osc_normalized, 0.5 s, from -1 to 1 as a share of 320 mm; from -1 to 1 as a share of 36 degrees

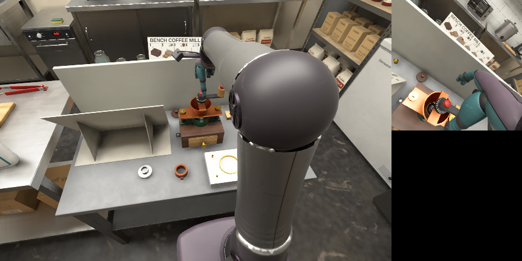R 599 29 1052, 0 0 -100, 100 -1 0, 96, tips 15 -13 123, 24 106 124, 6 106 125, -10 40 66, -22 39 59. Base. Head -9 50. Camera 18 142 1484, 63 -10 -77, -15 -99 0

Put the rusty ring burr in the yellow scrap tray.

[-0.181, 0.101, -0.077, 0.044, 0.020, 0.301, -0.58, 0.000, 0.038, 0.003, -0.001, -0.041, 0.003, 0.000, -0.038, 0.000, 0.000, 0.000, 0.000, 0.000, 0.000, 0.000, 0.000, 0.000, 0.000, 0.000, 0.000]
